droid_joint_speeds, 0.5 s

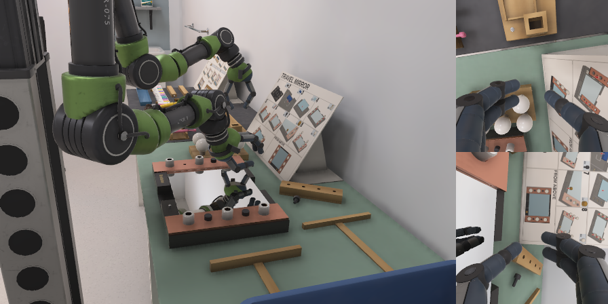R joints -46 -12 103 -7 -71 27, 440 56 102, 81 32 -49, 47 14 87, 26, tips 0 -22 145, 12 21 147, -12 21 147. L joints 31 7 100 28 -78 136, 511 423 152, 0 0 -100, 97 -24 0, 33, tips 0 25 145, 12 -24 147, -12 -24 146. Torso joints 717. Base. Camera 90 -871 505, 27 89 -37, 96 -28 3

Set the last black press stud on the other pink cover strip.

[0.32, 0.08, -0.01, -0.37, -0.10, -1.57, 0.79, 0.000, 0.000, 0.000, 0.000, 0.000, 0.000, 0.000, 0.000, 0.000, 0.00, 0.00, 0.00, 0.00, 0.00, 0.00, 0.74, 0.000, 0.000, 0.000, 0.000, 0.000, 0.000, 0.000, 0.000, 0.000, 0.000, 0.000, 0.000, 0.000]
